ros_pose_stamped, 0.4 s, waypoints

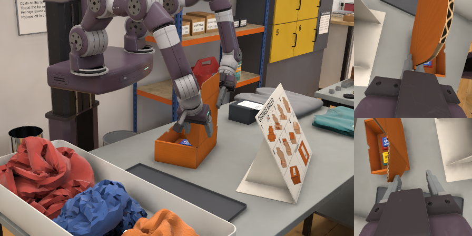R 466 -172 174, 0 58 -81, 100 0 0, 66. L 437 94 181, -2 -71 -71, -100 2 1, 9. Base. Camera 929 -1506 731, -35 87 -34, 92 39 3
right_pose: {position: {x: 0.4657, y: -0.1717, z: 0.1737}, orientation: {x: -0.671, y: -0.675, z: -0.217, w: 0.215}}
right_gripper: {position: 0.0661}
left_pose: {position: {x: 0.4372, y: 0.0945, z: 0.1812}, orientation: {x: 0.649, y: -0.657, z: 0.264, w: 0.278}}
left_gripper: {position: 0.0086}
base: {forward: 0.0000, left: 0.0000, turn_left: 0.000}

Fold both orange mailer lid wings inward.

right_pose: {position: {x: 0.4248, y: -0.1129, z: 0.1787}, orientation: {x: -0.659, y: -0.661, z: -0.255, w: 0.252}}
right_gripper: {position: 0.0665}
left_pose: {position: {x: 0.4371, y: 0.0950, z: 0.1812}, orientation: {x: 0.651, y: -0.655, z: 0.266, w: 0.277}}
left_gripper: {position: 0.0000}
base: {forward: -0.0003, left: 0.0001, turn_left: 0.000}
